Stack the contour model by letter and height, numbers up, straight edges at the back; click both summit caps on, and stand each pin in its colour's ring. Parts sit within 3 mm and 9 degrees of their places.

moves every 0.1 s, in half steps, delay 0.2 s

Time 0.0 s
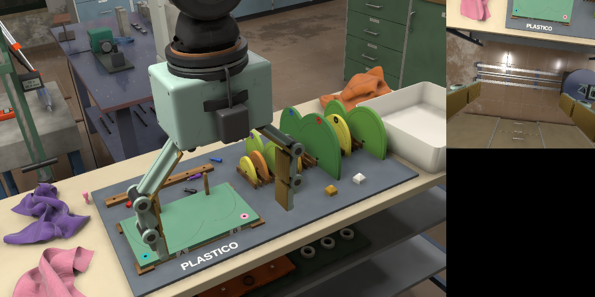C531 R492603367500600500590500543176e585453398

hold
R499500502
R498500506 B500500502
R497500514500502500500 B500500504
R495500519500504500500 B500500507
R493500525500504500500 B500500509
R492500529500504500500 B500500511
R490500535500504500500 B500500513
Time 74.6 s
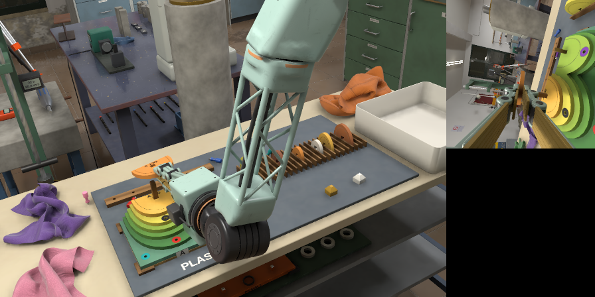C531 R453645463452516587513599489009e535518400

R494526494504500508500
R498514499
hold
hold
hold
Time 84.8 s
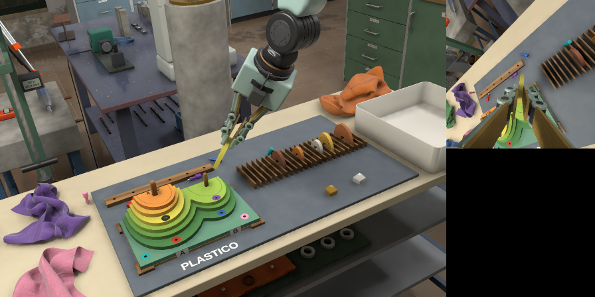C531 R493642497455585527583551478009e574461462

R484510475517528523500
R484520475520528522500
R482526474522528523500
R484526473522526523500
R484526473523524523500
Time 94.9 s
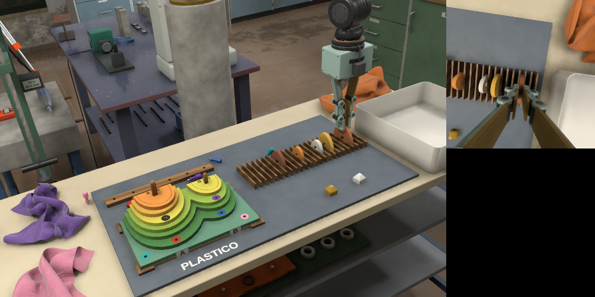C531 R578666550500600500589500545009e603470523

R498466499
R493440495501502503500
R481428487502506505500
R459436472505514510500
R439456458510520514500
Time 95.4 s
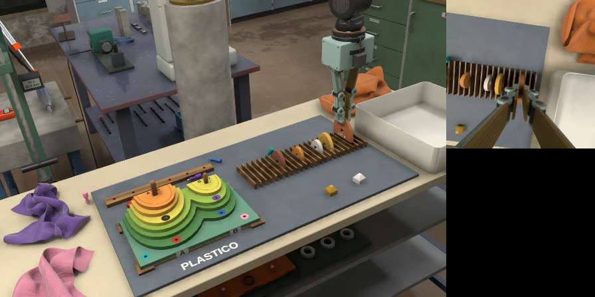C531 R577658550499600501590501544009e605464519

R421474448512526519500
R411480440513528524500
R406484436512528526500
R404484435513526524500
R398480435514526524500
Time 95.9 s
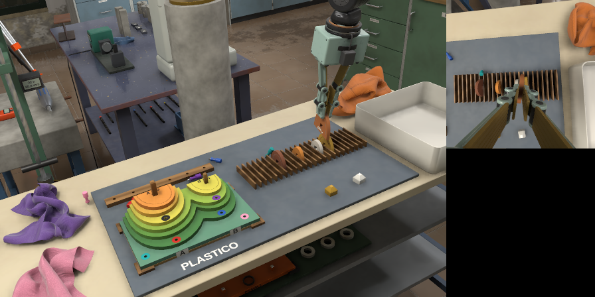C531 R559648537485598512596512525009e603455502

R392482433514526524500
R394492434514524526500
R399494433514522526500
R401494434516522527500
R401498434516522527500
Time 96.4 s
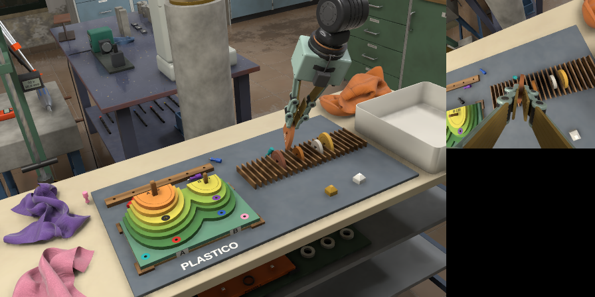C531 R534646521471591530596529505009e589455483

R401500434518520528500
R403498435517520530500
R404498435519520530500
R404500435519518530500
R406500436518518532500
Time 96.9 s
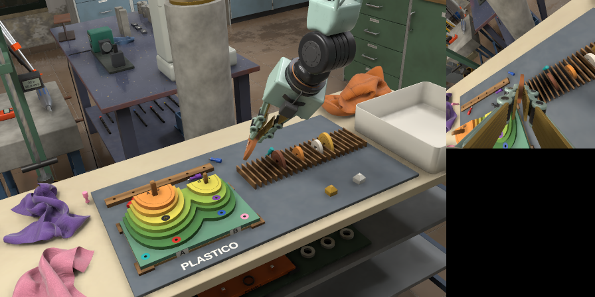C531 R509644504459577549586551492009e571463459

R409498439517518534500
R413500441517518534500
R416500444519516535500
R420504445517516536500
R421508448517516536500
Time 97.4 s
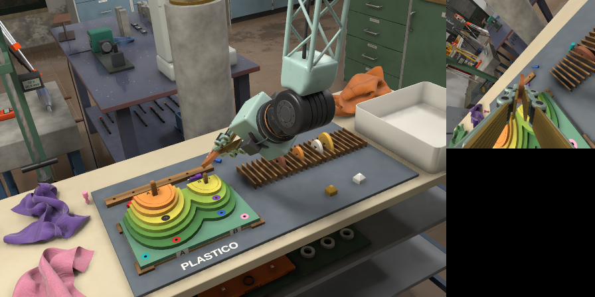C531 R486644488451557566567573487009e554478434

R425510449515516535500
R426510452514514537500
R432510454514514537500
R434510454512514538500
R435510457512514538500
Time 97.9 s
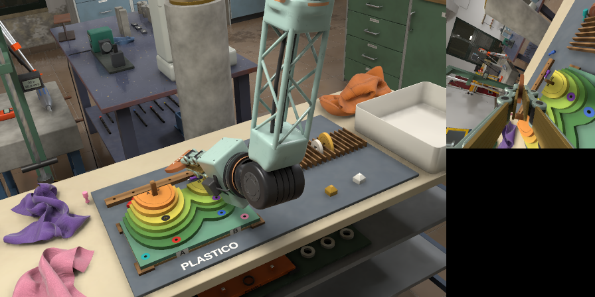C531 R467645475449533580540591488009e541501413

R440510461510514538500
R448516466509510533500
R461522473507508528500
R476524483504502518500
R488522493501500509500
